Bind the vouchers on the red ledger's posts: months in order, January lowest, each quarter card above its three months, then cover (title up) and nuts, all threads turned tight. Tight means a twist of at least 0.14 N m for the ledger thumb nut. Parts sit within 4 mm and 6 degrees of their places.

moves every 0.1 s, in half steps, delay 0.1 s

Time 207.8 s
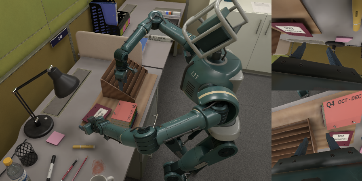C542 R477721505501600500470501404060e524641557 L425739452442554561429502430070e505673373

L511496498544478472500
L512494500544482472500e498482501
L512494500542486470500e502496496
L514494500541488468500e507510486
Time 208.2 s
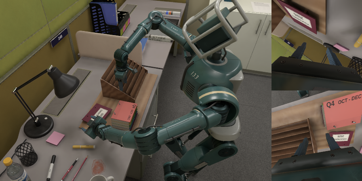C542 R477721505501600501470501404060e524641557 L428738452442545568444539427070e506672372

L517494496540488467500e505502490
L518498498539490468500e505500492
L516494499535492470500e505500492
L519500497531494468500e505500492
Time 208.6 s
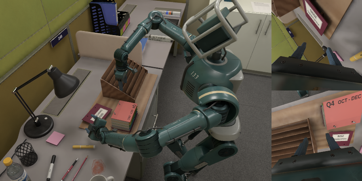C542 R477721505501600500470501404060e524641557 L431736451446537576462570439070e507673369

L519496497530496469500e503500493
L521496499528496470500e505498492
L521498499525498472500e501498497
L518498498521498474500e501500497
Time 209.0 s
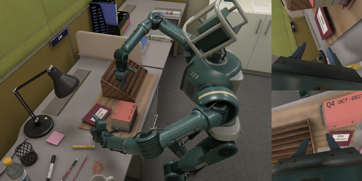C542 R477721505501600501470501404060e524641557 L435736451452532582483588455070e508673368

L516498499520500475500e502502496
L516500499518500476500e504500495
L515500497515500479500e502500496
L513498498512500482500e501502497
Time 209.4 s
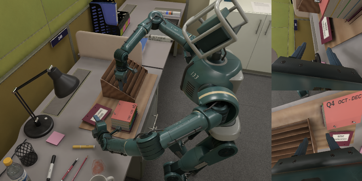C542 R477721505501600501470501404060e524641557 L439736450457528586500595468070e509673367

L512500500510500486500e502502496
L509500499507500488500
L506500498506500491500
L504500499504502495500
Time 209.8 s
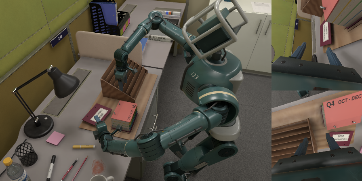C542 R477721505501600501470501404060e524641557 L441736450460527588509596475070e509673366

hold
L500498500500500500500
L500500500
hold
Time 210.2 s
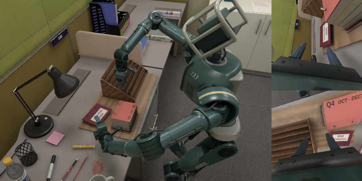C542 R477721505501600501470501404060e524641557 L442736450461526588511596476070e509673366

hold
L497512507503500501500e501522502
L495526515e500542507
L491540520506500501500
L490544525508500505500
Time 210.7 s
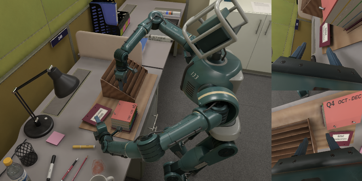C542 R477721505501600501470501404060e524641557 L441738451461525588511597477070e509677367

L490544528508500505500
L489536527507500503500
L489522527
L489508527
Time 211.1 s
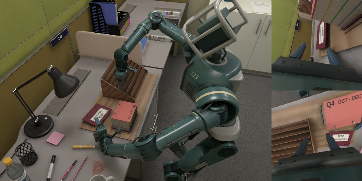C542 R477721505501600501470501404060e524641557 L439747457461519590508598483070e507688375

L487500528
L487500528
L491500523
L494500516
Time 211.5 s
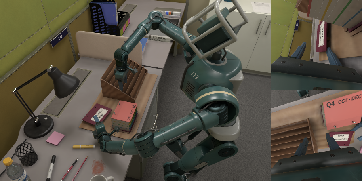C542 R477721505501600501470501404060e524641557 L436748463461519590508598483070e506690381

L495500508
hold
hold
L500500500500500500460
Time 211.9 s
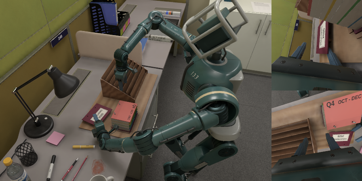C542 R477721505501600501470501404060e524641557 L435748465460519590508598483070e505690383

L500500500500500500460
L500500500500500500460
L500500500500500500460
L500500500500500500460
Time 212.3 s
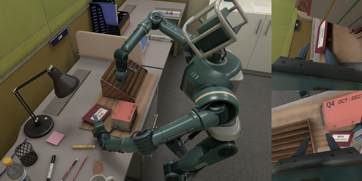C542 R477721505501600501470501404060e524641557 L435748465460519590508598483046e505690383

L500500500500500500460
L500500500500500500467
hold
hold
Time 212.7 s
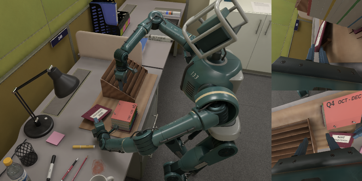C542 R477721505501600501470501404060e524641557 L435748465460519590508598483010e505690383

hold
hold
hold
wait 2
L502484499501500502500
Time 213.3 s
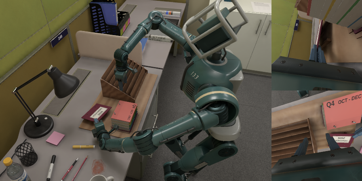C542 R477721505501600501470501404060e524641557 L435748465460519590508598483003e505690383

L502466496504500502500
L507444493510498505500
L518430491520498509500
L535434487521498510500
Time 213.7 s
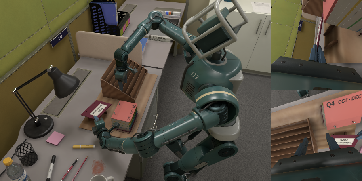C542 R477721505501600500470501404060e524641557 L437740464459513590506599488003e506687378

L550446484520496509500
L567466485513492506500
L580482484507490503500
L587492484504488502500
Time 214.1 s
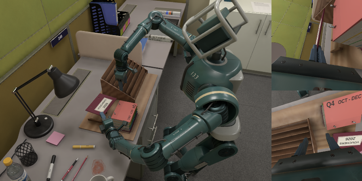C542 R477721505501600500470501404060e524641557 L449730461454501589501600500003e512688365

L590496484501488502500
L593498485501488502500
L593498485501490502500
L588504485501490502500
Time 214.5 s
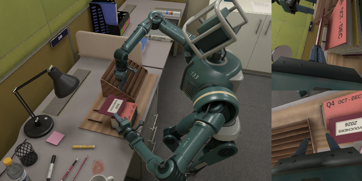C542 R477721505501600500470501404060e524641557 L468729457446500584500600501003e526695351

L575506487501490502500
L549510492
L528512496500498500500
L512508500
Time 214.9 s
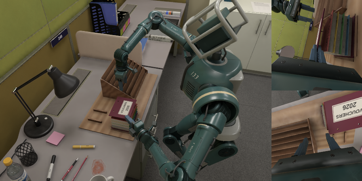C542 R477721505501600500470501404060e524641557 L482731454442499581500600501003e536698345

hold
L500500500
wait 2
L497500502501502502500
L493502504499504503500
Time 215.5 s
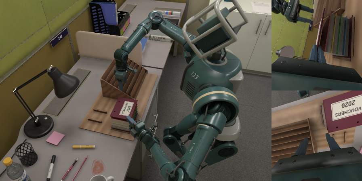C542 R477721505501600501470501404060e524641557 L483731454442499581500600501003e536699345

L495504503
L498506501
L500506500499500498500
L500504500495500496500
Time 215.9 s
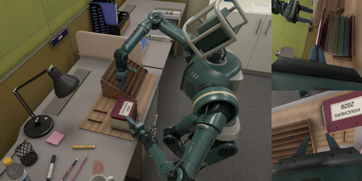C542 R477721505501600501470501404060e524641557 L482732455443499582499600501003e535699346

L500502500491500494500
L500500500487500492510
hold
hold
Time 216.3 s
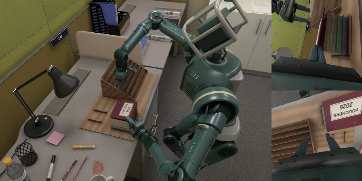C542 R477721505501600501470501404060e524641557 L482733455443507582503600494006e536697345

hold
hold
hold
L507500493
L516498480
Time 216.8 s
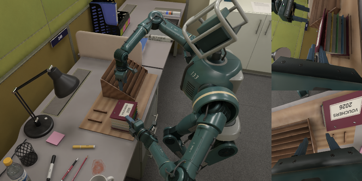C542 R477721505501600501470501404060e524641557 L482733455443508582504600493013e536697345

L525496465
L533494452
L543488441
L547484436
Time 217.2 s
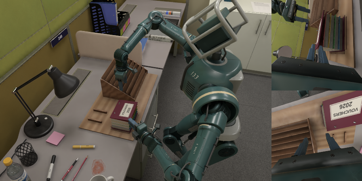C542 R477721505501600500470501404060e524641557 L487732448443508582504600493013e542694340

L537486450
L523490469
L510496486
hold
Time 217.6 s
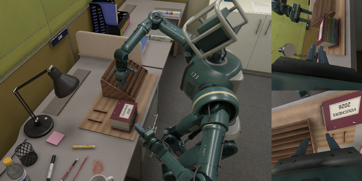C542 R477721505501600500470501404060e524641557 L494730437443508582504600493013e552686333

hold
hold
B500499503
B499499510
B498498520
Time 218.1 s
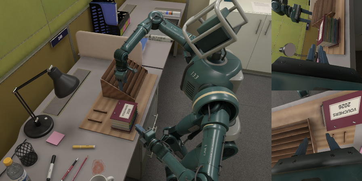C542 R477721504501600501471501404060e524641557 L495730437443508582504600493013e552686333

B497496531
B496494541
B495493550
B494493559
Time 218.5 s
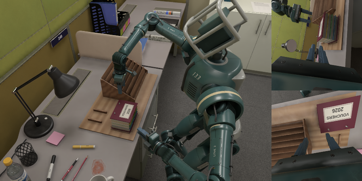C542 R475721496501600501479501402060e517641552 L499730430436508577505600494013e565686331

B494492566
B493491571
B493490575
B493490578
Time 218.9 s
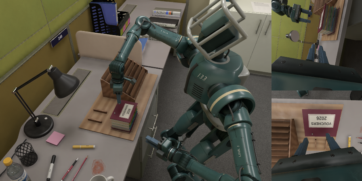C542 R473721476501600501498501400060e504641539 L509730415423508563506600495013e593686331

B493490580
B492490581
B492490578
B493490575
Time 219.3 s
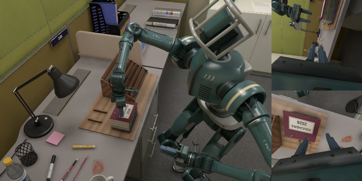C542 R476721451501600501522501402060e491641520 L526730401410508543507600496013e627686339

B494491569
B494492564
B495493556
B495494548
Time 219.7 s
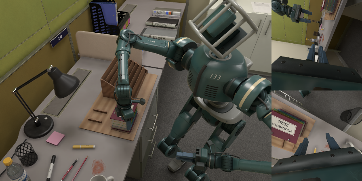C542 R484721430500600501542501409060e484641501 L543730392403508523507600498013e655686353

B496495539
B497497529
B499498518
hold
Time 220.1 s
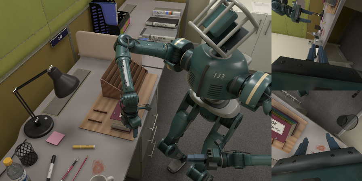C542 R490721419500600501553501415060e482641489 L553729388401508511508600498013e669686363

hold
hold
hold
hold
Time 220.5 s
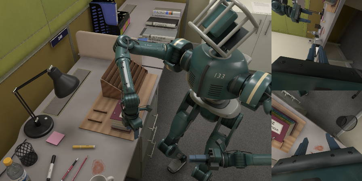C542 R491721418500600501554501416060e481641488 L554730388401508510508600499013e670686364

R493500517500502500460
R487498538500506500460
R476496566501512498460
R467496588501514498460
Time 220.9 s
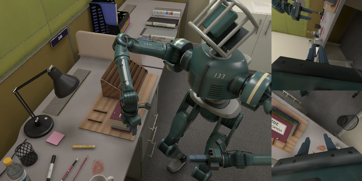C542 R489721423500600501551501414043e480641492 L554730388401508510508600499013e670686364

R463496602501516498462e483518608
R465496602502516499500e488526609
R463496602502516499500e494538611
R463496602502518499500
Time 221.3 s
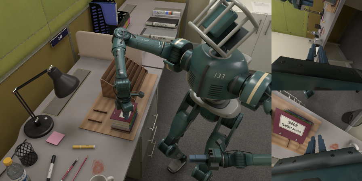C542 R481720445502600501541501409007e477644514 L554729388401508510508600499013e670686364

R463498604501518496500
R463498602501516496500
R464496600502516499500e529552600
R464496600502516499500e535550592
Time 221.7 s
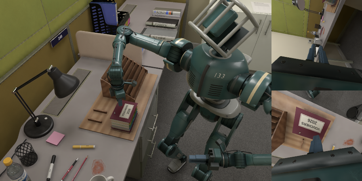C542 R474719467504600501529500404000e480653537 L554730388401508510508600499013e670685364

R463496602502518499500
R463496602501516498500
R461496603501516498500
R462496601502516499500
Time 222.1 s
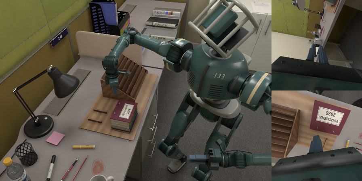C542 R466718488506600501517500401000e488664556 L554729388401508510508600499013e671686364

R462496601502518499500
R462494601502518499500
R462496601501516498500
R462496601501516498500
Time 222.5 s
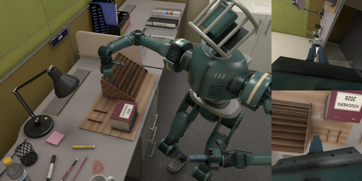C542 R458717510507600500504500400000e499674567 L554729388401508510508600499013e670686364

R462496601501518498500
R462496601501516498500
R462496601502516499500e519498514
R462496599502516499500e515482513
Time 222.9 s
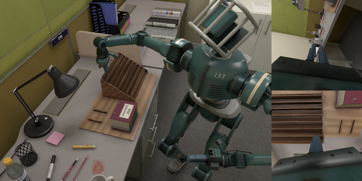C542 R450716532509600499491500400000e506679572 L554730388401508510508600499013e670686364

R462496599500518500500
R462496601500518500500
R463500595501516498500
R465508583502514499500
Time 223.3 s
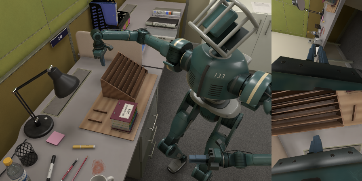C542 R442716554510599498478500402000e508676574 L554729388401508510508600499013e670686364

R473530563502510501500
R482552540502506501500
R490570518
R494578505e502512499
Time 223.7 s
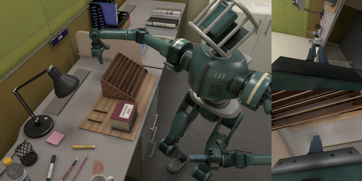C542 R437724566511599498471501404000e506675573 L554730388401508510508600499013e670686364

R498566499499500502500e500510500
R498544499e502504501
R500520500
hold
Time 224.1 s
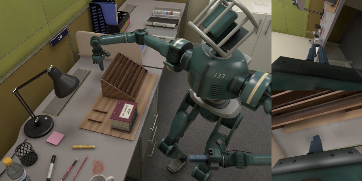C542 R437736567511599497472501404000e506676573 L554730388401508510508600499013e670686364

R501500498
hold
R500498500500500500528
R499484496
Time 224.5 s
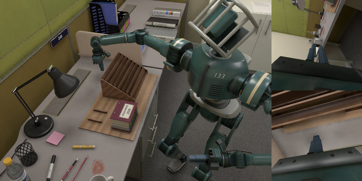C542 R437736566510599497472500404000e506676573 L554729388401508510508600499013e670686364

R500466487
R501444475
R505428462501502498500
R514432446501508498500
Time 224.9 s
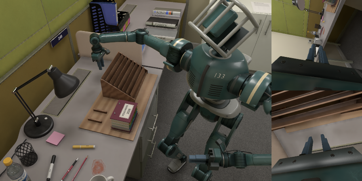C542 R437727563510599497471500404028e506675573 L554729388401508510508600499013e670686364

R524450432499514498500
R535470417497520495500
R541484404498524493500e502506501
R544492400497526495500e497510497
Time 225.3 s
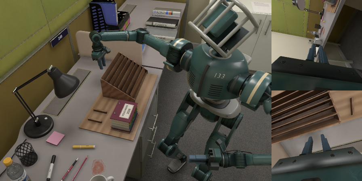C542 R443717547512599496460501408028e506675573 L554730388401508510508600499013e670686364

R545494399495528494500
R547494399495528494500
R545494397496528493500
R542494394495528494500
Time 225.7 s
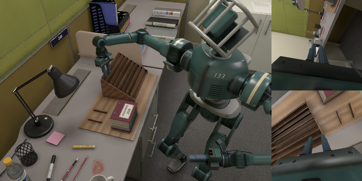C542 R453716525514599491443501418028e506676573 L554730388401508510508600499013e670686364

R538496394495528494500
R531500395493528494500
R523502394493530494500
R515506392493532496500
